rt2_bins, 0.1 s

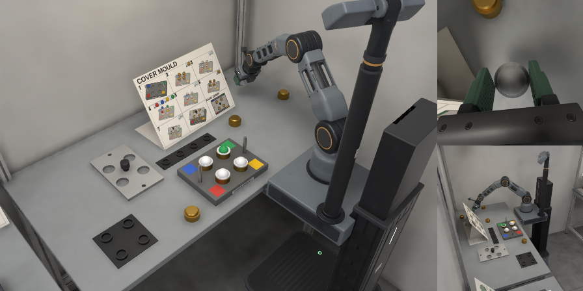R 661 -186 973, 54 -15 -83, -28 -96 0, 48. Base. Camera -421 1027 1967, 54 -53 -65, -70 -72 1

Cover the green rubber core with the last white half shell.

0 118 144 131 128 128 128 136 128 128 128
